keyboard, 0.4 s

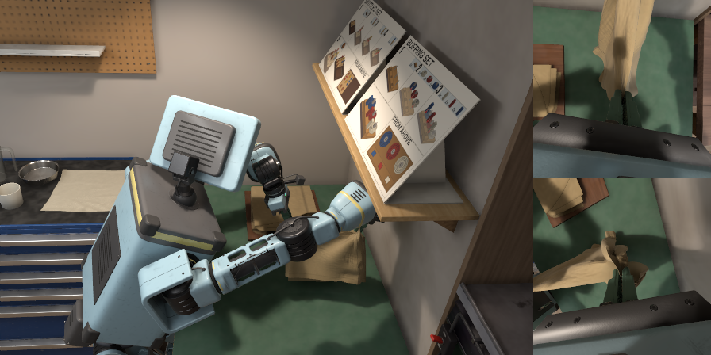R 341 968 1162, -16 96 21, 98 18 -5, 4. L 117 963 1176, 41 91 -7, -13 -2 -99, 5. Base. Camera 1241, 2 56 83, 100 -4 0

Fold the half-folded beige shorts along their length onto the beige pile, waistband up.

R> a6 r27 w14 i4 e7 j2 x2 L> a2 r26 w39 i4 e6 l1 z2
